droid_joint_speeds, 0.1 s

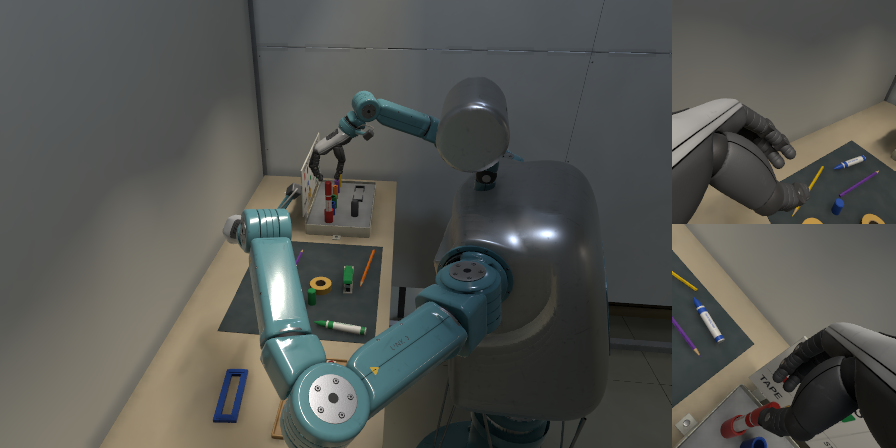R joints 95 63 -59 101 82 -76 11, 590 -313 187, 0 0 -100, 91 42 0, 31, tips 14 24 124, 21 70 126, 4 69 125. L joints 97 70 -57 123 91 -57 70, 521 177 269, -1 -71 -71, -100 1 0, 29, tips 15 -25 124, 21 -69 126, 4 -69 125. Torso joints 158. Base. Camera 76 876 776, 33 -80 -50, -93 -38 -1

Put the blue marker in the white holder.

[-0.04, -0.33, -0.10, 0.40, -0.41, -0.05, 0.78, 0.67, 0.000, 0.000, 0.000, 0.000, 0.000, 0.000, 0.000, 0.000, 0.000, 0.00, -0.01, 0.00, -0.01, -0.01, -0.01, 0.00, 0.70, 0.000, 0.000, 0.000, 0.000, 0.000, 0.000, 0.000, 0.000, 0.000, 0.000, 0.000, 0.000, 0.00]
